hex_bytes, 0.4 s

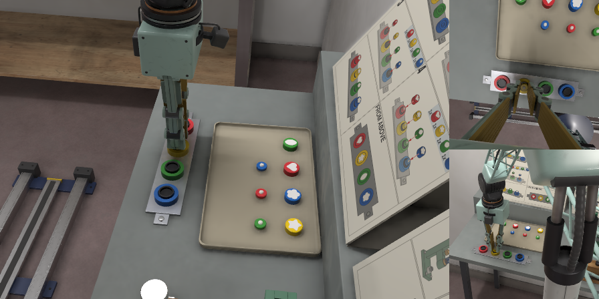R -70 586 646, 0 100 0, -10 0 -100, 18. Camera 635, 2 70 72, 100 -3 0

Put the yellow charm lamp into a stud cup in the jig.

8027FF830800800800D30
